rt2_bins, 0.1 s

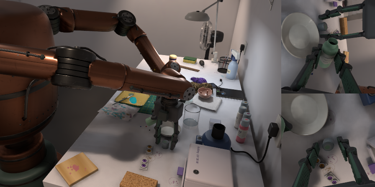R 665 71 27, 0 0 -100, 97 -26 0, 52. L 611 161 74, -4 -87 -50, -45 -43 78, 32. Camera 754 -658 628, -23 85 -47, 96 27 2

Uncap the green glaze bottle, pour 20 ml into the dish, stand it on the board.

0 127 128 137 128 128 128 158 128 127 127 129 134 132 255
